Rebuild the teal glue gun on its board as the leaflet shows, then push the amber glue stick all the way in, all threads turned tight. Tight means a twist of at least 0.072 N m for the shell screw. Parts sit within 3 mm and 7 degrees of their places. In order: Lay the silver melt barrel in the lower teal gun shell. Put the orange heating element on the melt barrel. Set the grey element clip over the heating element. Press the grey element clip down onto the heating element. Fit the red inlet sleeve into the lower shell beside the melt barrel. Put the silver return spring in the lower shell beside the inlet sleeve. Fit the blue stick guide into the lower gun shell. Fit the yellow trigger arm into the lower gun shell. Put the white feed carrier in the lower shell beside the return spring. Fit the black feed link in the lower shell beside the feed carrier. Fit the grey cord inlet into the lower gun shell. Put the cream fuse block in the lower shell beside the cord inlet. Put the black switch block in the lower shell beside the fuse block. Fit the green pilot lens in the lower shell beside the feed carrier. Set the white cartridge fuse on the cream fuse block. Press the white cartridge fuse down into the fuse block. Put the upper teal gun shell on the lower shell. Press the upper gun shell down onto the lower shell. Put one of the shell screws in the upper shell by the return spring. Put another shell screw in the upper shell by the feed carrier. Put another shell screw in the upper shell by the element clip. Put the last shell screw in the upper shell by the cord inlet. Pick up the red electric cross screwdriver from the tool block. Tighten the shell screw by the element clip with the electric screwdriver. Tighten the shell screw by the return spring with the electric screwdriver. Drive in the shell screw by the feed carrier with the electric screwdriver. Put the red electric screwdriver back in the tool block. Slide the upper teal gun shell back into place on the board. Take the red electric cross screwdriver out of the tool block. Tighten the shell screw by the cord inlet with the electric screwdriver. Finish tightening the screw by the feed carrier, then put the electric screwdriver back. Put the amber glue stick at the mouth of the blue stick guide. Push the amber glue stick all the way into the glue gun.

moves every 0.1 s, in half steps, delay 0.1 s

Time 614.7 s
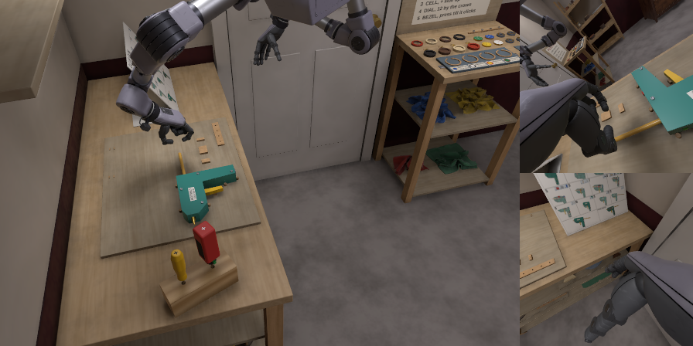C543 R502702629503582443424538552096t515488623i526605624m505606625r484606622l460602603e591675613 L425716519498600506409501458014t515474608i523433610m505457574r489460566l473462559e441606477

L498520508
L495540517
L499554523
L494558519
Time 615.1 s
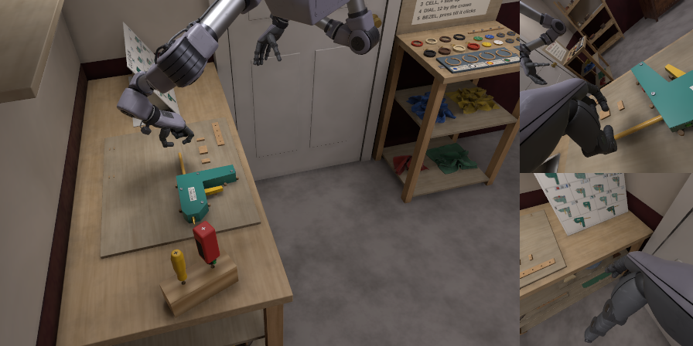C543 R502702629503582443424539552096t515488623i526605624m505606625r484606622l460602603e591675613 L424722521499600507409502458014t515474608i523433610m505457574r489460566l473462559e450621474

L494560513
L499560510
L498560506
L499560504
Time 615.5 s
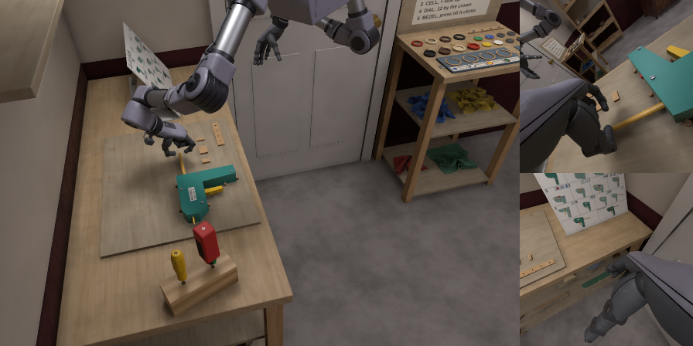C543 R502702629503582443424538552096t515488623i526605624m505606625r484606622l460602603e591675613 L423735524499600507409502458014t515474608i523433610m505457574r489460566l473462559e461645481

L499548502
L499530502
L500518500
L502510501
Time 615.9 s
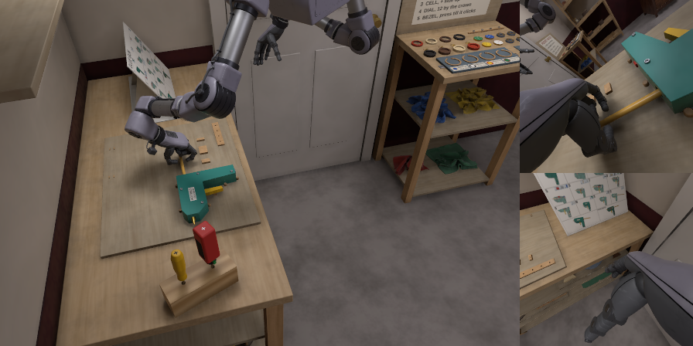C543 R502702629503582443424538552096t515488623i526605624m505606625r484606622l460602603e591675613 L423744524499600506409501458014t515474608i523433610m505457574r489460566l473462559e465656489

L502504501
L502502501
L506500502
L508500502
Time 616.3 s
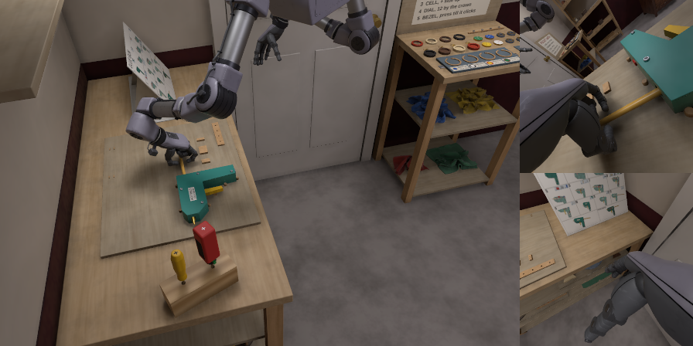C543 R502702629503582443424538552096t515488623i526605624m505606625r484606622l460602603e591675613 L424745525498600506409501458014t515474608i523433610m505457574r489460566l473462559e465657490

L506500500
L506500500
hold
hold
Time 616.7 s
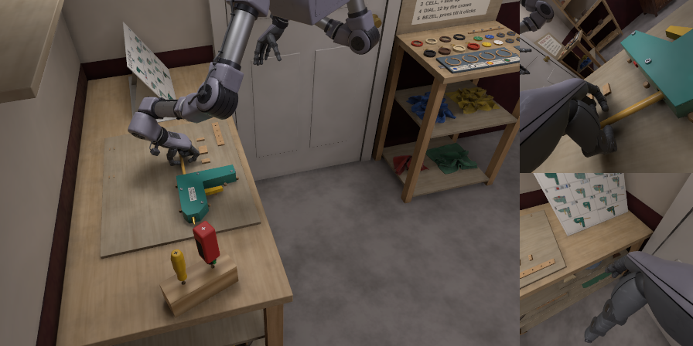C543 R502702629503582443424538552096t515488623i526605624m505606625r484606622l460602603e591675613 L425745525498600506409501458014t515474608i523433610m505457574r489460566l473462559e466657489

hold
hold
L494498498
L488494499
L490482499
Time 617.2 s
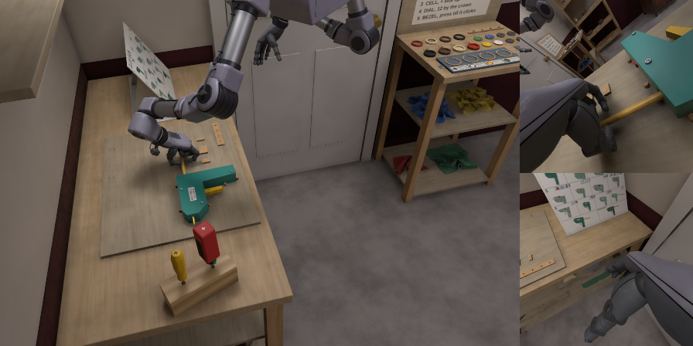C543 R502702629503582443424538552096t515488623i526605624m505606625r484606622l460602603e591675613 L425745525498600506409501458014t515474608i523433610m505457574r489460566l473462559e466657489

L498468499
L501452498
L499440498
L499428498
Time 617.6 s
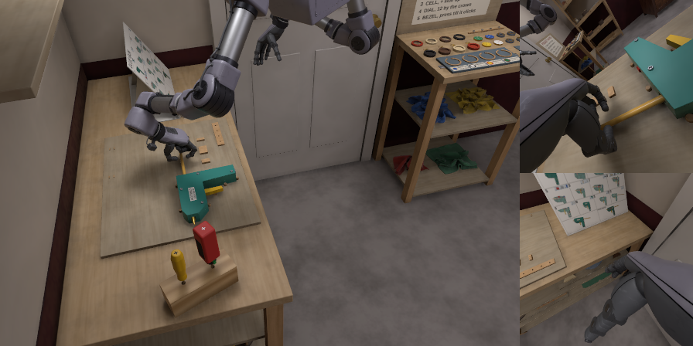C543 R502702629503582443424538552096t515488623i526605624m505606625r484606622l460602603e591675613 L424738524498600506409501458014t515474608i523433610m505457574r489460566l473462559e464651484

L501420498
L500424500
L500440500
L501468502
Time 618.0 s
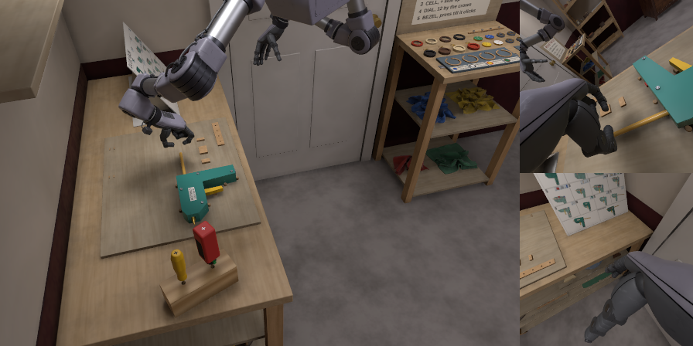C543 R502702629503582443424538552096t515488623i526605624m505606625r484606622l460602603e591675613 L424722524498600506409500458014t515474608i523433610m505457574r489460566l473462559e454628475

hold
L502500501
hold
hold
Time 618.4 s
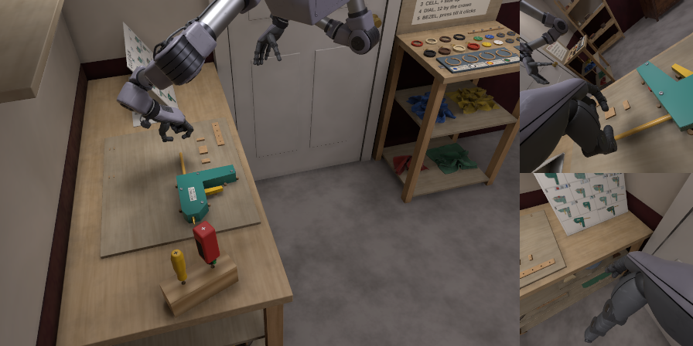C543 R502702629503582443424538552096t515488623i526605624m505606625r484606622l460602603e591675613 L424718524498600506409501458014t515474608i523433610m505457574r489460566l473462559e449619474

hold
hold
hold
hold
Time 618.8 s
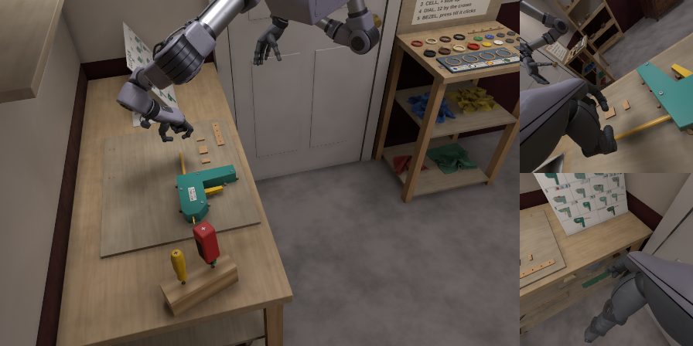C543 R502702629503582443424538552096t515488623i526605624m505606625r484606622l460602603e591675613 L424718524498600506409501458014t515474608i523433610m505457574r489460566l473462559e449619474

hold
hold
hold
hold
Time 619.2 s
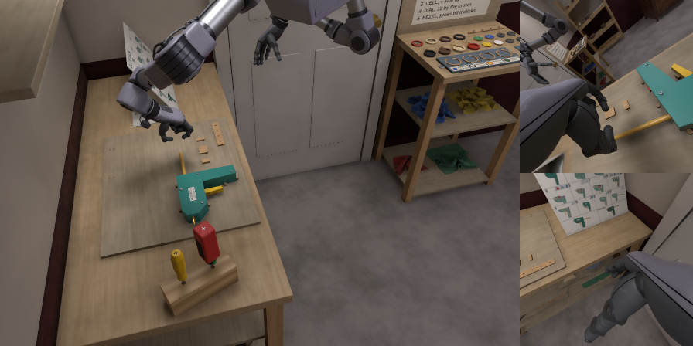C543 R502702629503582443424538552096t515488623i526605624m505606625r484606622l460602603e591675613 L424718524498600506409501458014t515474608i523433610m505457574r489460566l473462559e449619474

done
